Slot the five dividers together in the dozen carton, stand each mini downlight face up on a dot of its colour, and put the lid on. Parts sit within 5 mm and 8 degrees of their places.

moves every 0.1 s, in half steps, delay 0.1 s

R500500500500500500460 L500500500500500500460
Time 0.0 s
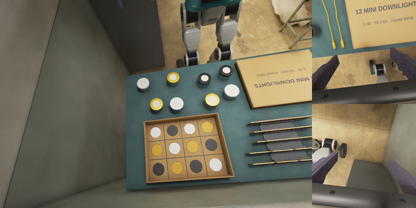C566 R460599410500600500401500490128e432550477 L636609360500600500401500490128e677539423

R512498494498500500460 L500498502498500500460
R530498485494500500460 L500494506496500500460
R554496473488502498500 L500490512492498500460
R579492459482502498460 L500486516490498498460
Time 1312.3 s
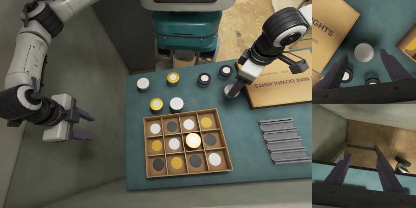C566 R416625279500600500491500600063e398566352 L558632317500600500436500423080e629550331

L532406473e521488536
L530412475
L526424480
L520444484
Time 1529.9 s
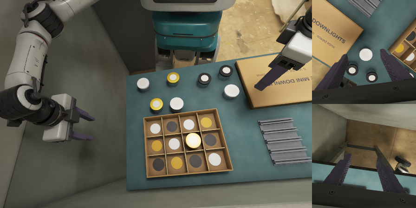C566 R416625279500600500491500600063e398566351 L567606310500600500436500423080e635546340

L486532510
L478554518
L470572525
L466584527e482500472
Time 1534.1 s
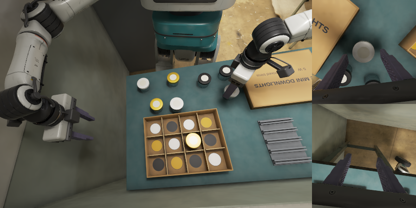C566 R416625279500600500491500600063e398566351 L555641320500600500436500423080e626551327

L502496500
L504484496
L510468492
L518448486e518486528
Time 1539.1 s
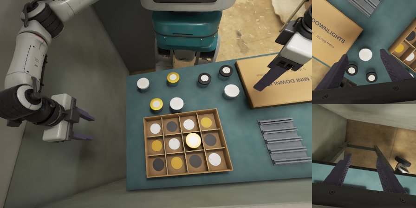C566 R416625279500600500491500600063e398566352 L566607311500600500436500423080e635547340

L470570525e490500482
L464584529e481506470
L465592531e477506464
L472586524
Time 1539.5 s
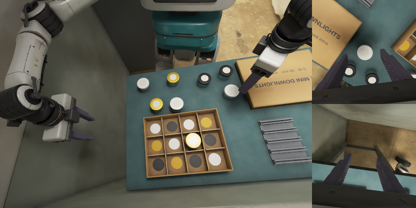C566 R416625279500600500491500600063e398566351 L560622316501600500436500423080e632547335

L480572516
L488556510
L494540506
L496520502
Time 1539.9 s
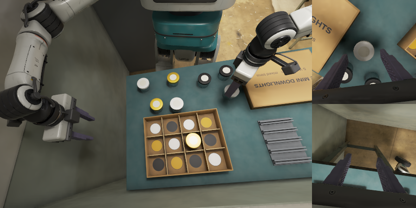C566 R416625279500600500491500600063e398566351 L555638320501600500436501423080e627550328

hold
hold
hold
L506484496
L512466490
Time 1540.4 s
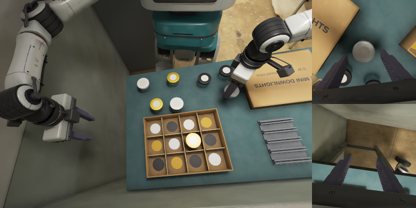C566 R416625279500600500491500600063e398566352 L555641320500600500436500423080e626551327

L518446484
L524430480
L530414475e527484540
L532406473e521482536
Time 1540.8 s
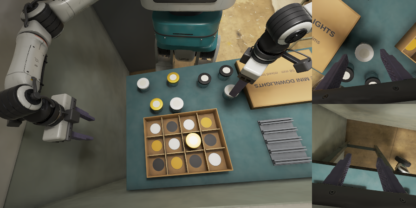C566 R416625279500600500491500600063e398566352 L558630317500600500436500423080e631550333

L528412476e514486526
L526426480e508488518
L520446486
L512464490
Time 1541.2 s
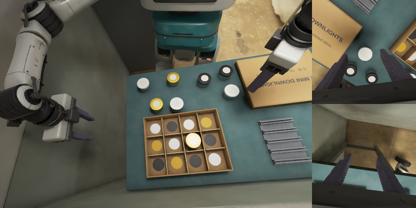C566 R416625279500600500491500600063e398566352 L565611312500600500436500423080e635547340

L506482494
hold
hold
hold
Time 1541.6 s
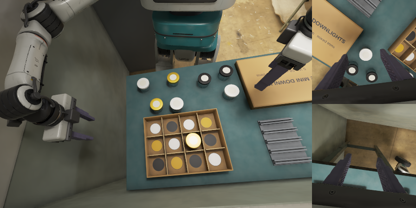C566 R416625279500600500491500600063e398566352 L567606310500600500436500423080e635546340

L494516506
L486534512
L478554518
L470570525
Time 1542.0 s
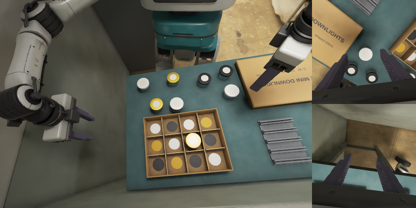C566 R416625279500600500491500600063e398566352 L564611312500600500436500423080e635546339

L464584529e481506470
L464592529e475504464
L472586524e475508466
L480574518
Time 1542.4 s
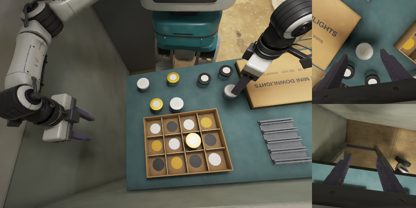C566 R416625279500600500491500600063e398566351 L557630318501600500436501423080e630548333

L488556510
L494538504
L498520502
hold
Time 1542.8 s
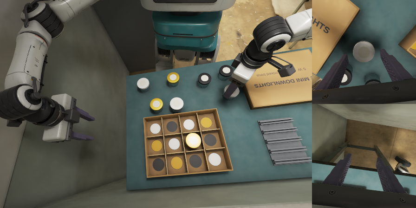C566 R416625279500600500491500600063e398566351 L555641320500600500436500423080e626551327

hold
hold
hold
L504484494
L510466490
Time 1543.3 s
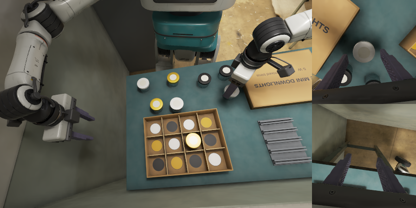C566 R416625279500600500491500600063e398566351 L555640320500600500436500423080e626551327

L518448486
L524430482
L530414475e527484540
L532406473e521482536
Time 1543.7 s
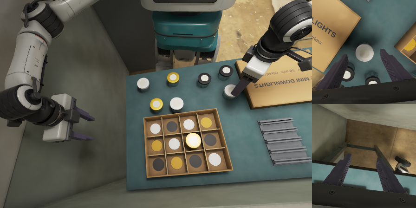C566 R416625279500600500491500600063e398566351 L559627316500600500436500423080e631550333

L528412476e514486526
L526426480e508488518
L520444484
L512462490
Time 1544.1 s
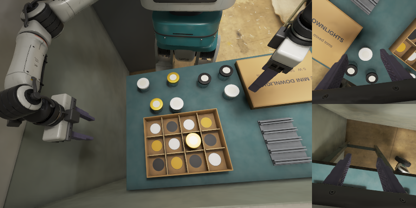C566 R416625279500600500491500600063e398566351 L565609311499600500436500423080e635547340

L506482494
hold
hold
hold
L494516506
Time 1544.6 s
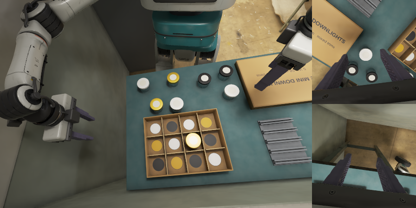C566 R416625279500600500491500600063e398566352 L567606310500600500436500423080e635546340

L486534512
L478554518
L470570525
L464584529e484504472
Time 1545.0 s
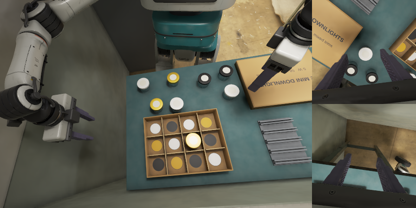C566 R416625279500600500491500600063e398566352 L564613313500600500436500423080e634547338

L464592529e475504464
L472586524e475510464
L480574518e481512470
L488556510500498502500
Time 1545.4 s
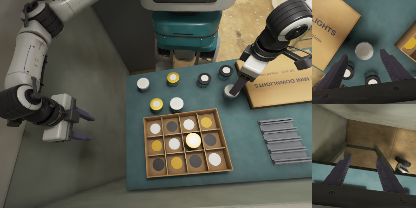C566 R416625279500600500491500600063e398566352 L557632318501600500436501423080e629548331

L494538504
L498520502
L498506500
hold
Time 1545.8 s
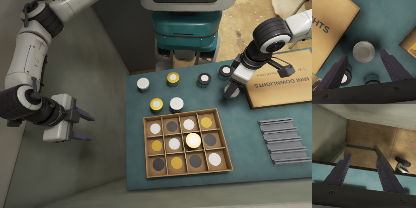C566 R416625279500600500491500600063e398566351 L555641320500600500437500423080e626550327

hold
L506484496
L512466492
L518446486
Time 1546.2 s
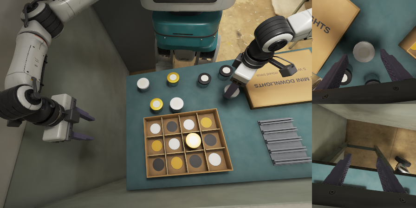C566 R416625279500600500491500600063e398566352 L556639319500600500437500423080e627550328

L524430480
L528414476
L532406473e521484536
L530412475e515480530
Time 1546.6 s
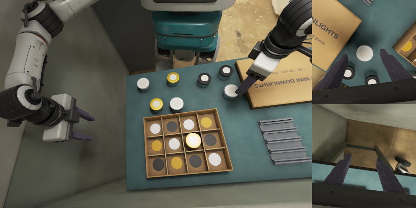C566 R416625279500600500491500600063e398566352 L561622315499600500437500423080e632549335

L526424480
L520444484
L512464488
L506484494
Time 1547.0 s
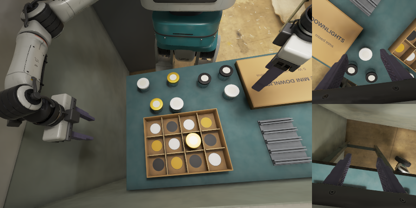C566 R416625279500600500491500600063e398566352 L566607311499600500437500423080e635546341

hold
L500500500
hold
L498502502
L494516506
L488532510
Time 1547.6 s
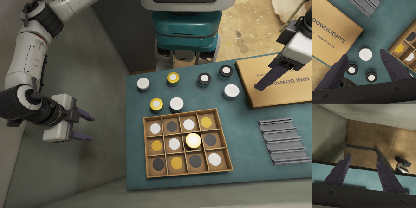C566 R416625279500600500491500600063e398566352 L566606310500600500437500423080e635545341

L478552518
L470570525
L466584529
L464592529e475504464
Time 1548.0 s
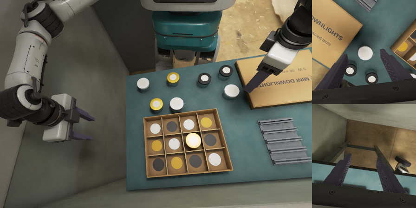C566 R416625279500600500491500600063e398566352 L562617314500600500437500423080e633547337

L470586525500502502500e471506464
L478574518e477512468
L488556510
L496538504
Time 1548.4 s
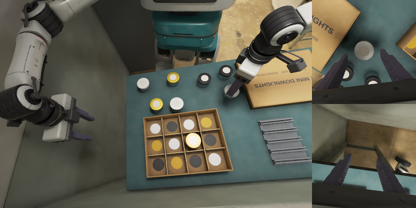C566 R416625279500600500491500600063e398566351 L555635319500600500436500423080e627548329

L498520502e502516496
Le498508498
hold
hold
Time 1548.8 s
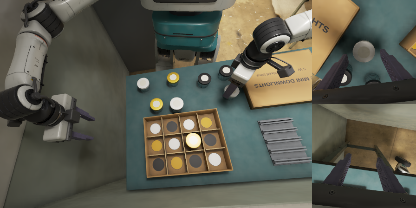C566 R416625279500600500491500600063e398566352 L555641320500600500436500423080e626551327

L506484494
L512466490
L518446486
L524430482
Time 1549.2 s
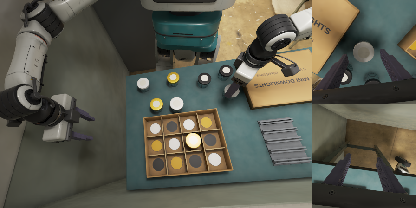C566 R416625279500600500491500600063e398566352 L556637319499600500436500423080e628550329

L530414475500500498500
L532406473
L528412476
L526426480
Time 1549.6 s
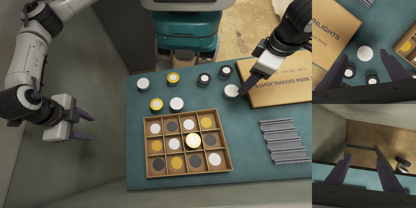C566 R416625279500600500491500600063e398566352 L562619314500600500436500423080e634549337

L520446484
L512464490e500484508
L506482494e500490504
Le500498500
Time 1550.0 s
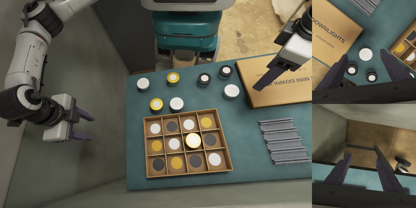C566 R416625279500600500491500600063e398566352 L566606311500600500436500423080e635547340

hold
hold
L494514506
L486532512
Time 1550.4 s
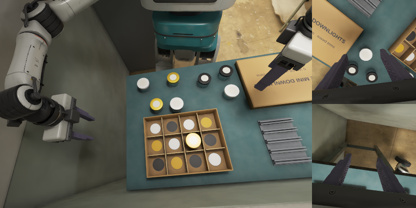C566 R416625279500600500491500600063e398566352 L566606310500600500436500423080e635546340

L476554518
L470570525
L466584529e484508472
L464592529e475504464
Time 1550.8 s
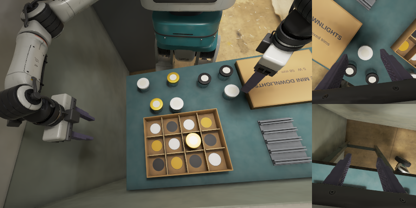C566 R416625279500600500491500600063e398566351 L561619315501600500436501423080e633548337

L470586525e475510464
L478574518e481512470
L488556510
L494538504
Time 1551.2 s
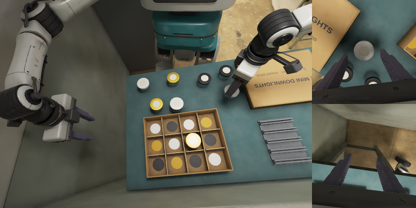C566 R416625279500600500491500600063e398566351 L555637320501600500436501423080e627549329

L498520500
hold
hold
hold
L504484496
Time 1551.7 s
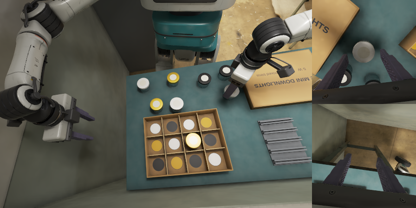C566 R416625279500600500491500600063e398566351 L555641320500600500436500423080e626551327

L510466492
L518446486
L524430480
L530416475
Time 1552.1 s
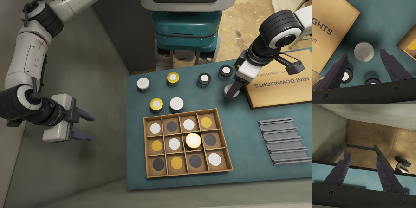C566 R416625279500600500491500600063e398566352 L557634318500600500436500423080e629550331

L532406473500500500500e523484538
L530412475
L526424480
L520446486
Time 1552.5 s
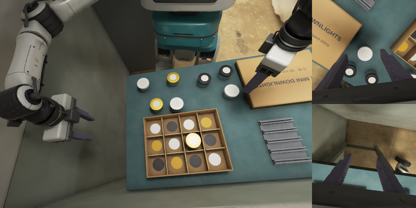C566 R416625279500600500491500600063e398566352 L563614313499600500436499423080e634548339

L512464490
L506482494
hold
hold
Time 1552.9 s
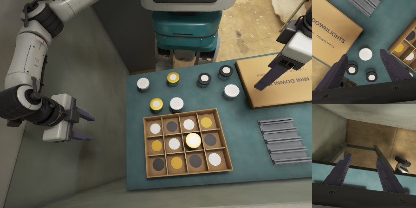C566 R416625279500600500491500600063e398566352 L566606310500600500436500423080e635547340

hold
L494516506
L486534512
L476554518
